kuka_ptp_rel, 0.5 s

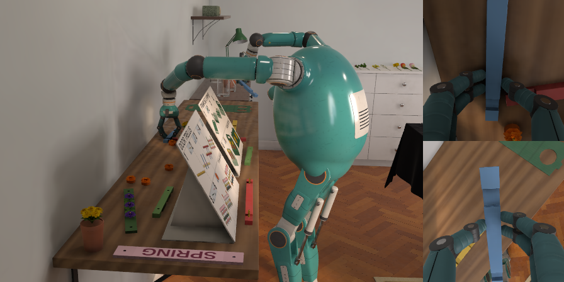R joints 98 80 -73 113 -97 79 -12, 514 -271 223, 38 -4 -92, -34 -94 -10, 16, tips 0 -17 145, 12 16 146, -12 16 145. L joints 97 47 -101 62 -73 66 -124, 595 232 17, 0 -1 -100, -91 -41 0, 21, tips 0 20 146, 12 -19 147, -12 -19 147. Torso joints 468. Base. Camera -766 1877 582, 54 -80 -27, -82 -57 1

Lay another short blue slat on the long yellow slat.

R: PTP_REL {A1 -0.85, A2 -15.24, A3 -4.84, A4 -6.52, A5 2.31, A6 0.54, A7 -16.86}
R: GRIP(0.9)
L: PTP_REL {A1 0.33, A2 0.28, A3 0.00, A4 0.46, A5 -0.10, A6 0.03, A7 0.27}
L: GRIP(1.3)
L: SET_thumb({thumb_x 0.0, thumb_y -25.1, thumb_z -11.2})
L: SET_index({index_x 0.0, index_y 21.6, index_z -6.9})
L: SET_middle({middle_x 0.0, middle_y 21.8, middle_z -7.1})
